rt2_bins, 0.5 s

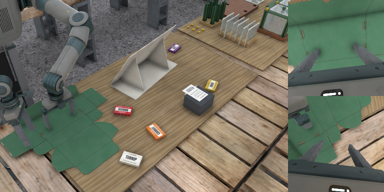R 688 -193 94, 26 4 -96, 80 -58 19, 94. L 634 -13 23, -12 1 -99, -1 100 1, 128. Base. Camera 1598 -426 1083, -51 53 -68, 71 71 2

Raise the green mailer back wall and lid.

0 201 163 106 166 136 13 10 124 128 126 128 63 126 0 128 128 128
